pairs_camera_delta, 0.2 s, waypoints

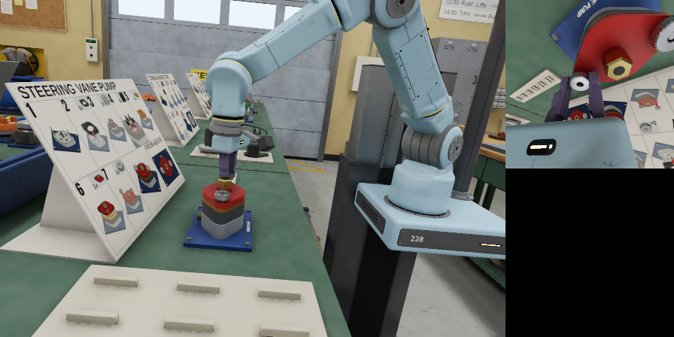R -58 14 691, -9 96 27, -35 23 -91, 27. Camera 312, 9 -96 -28

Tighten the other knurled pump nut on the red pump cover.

position x=-10 y=-2 z=+9 rotation rx=-4.6 ry=+50.7 rz=+14.8 grip=-26
